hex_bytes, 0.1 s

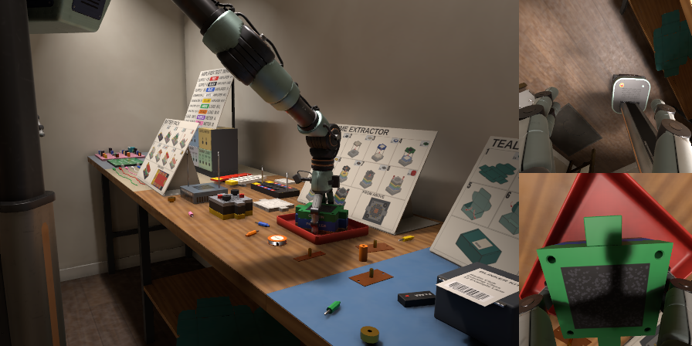R 167 329 1057, 0 100 0, 41 0 91, 102, tips 0 -60 146, 12 59 147, -12 59 147. L -757 99 1278, 0 100 0, 99 0 -14, 126, tips 0 75 145, 12 -74 147, -12 -74 147. Base. Camera 350, 0 18 98, 100 0 0

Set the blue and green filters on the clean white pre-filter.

800800800800800800247800800800800800800800800800800800800800800800000800800800800800800800800800800800800
